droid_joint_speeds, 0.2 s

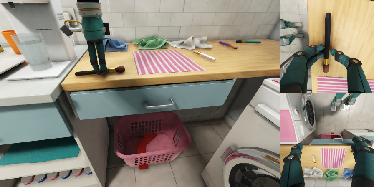R joints 94 80 -50 114 116 -110 -28, 355 -259 1167, 0 0 -100, 0 100 0, 126, tips 0 -75 146, 12 74 147, -12 74 147. L joints 95 18 -86 40 -82 80 40, 592 38 901, 1 0 -100, 100 0 1, 17, tips 0 17 145, 12 -16 147, -12 -16 147. Torso joints 487. Base. Head -11 35. Camera 195 -17 1061, 80 -16 -57, -19 -98 0

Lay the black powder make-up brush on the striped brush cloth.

[0.00, 0.00, 0.00, 0.00, 0.00, 0.00, 0.00, 0.00, 0.000, 0.000, 0.000, 0.000, 0.000, 0.000, 0.000, 0.000, 0.000, 0.00, 0.00, 0.00, 0.00, 0.00, 0.00, 0.00, 0.94, 0.000, -0.015, 0.000, 0.000, 0.019, 0.000, 0.000, 0.019, 0.000, 0.000, 0.000, 0.000, 0.00, 0.00, 0.00]
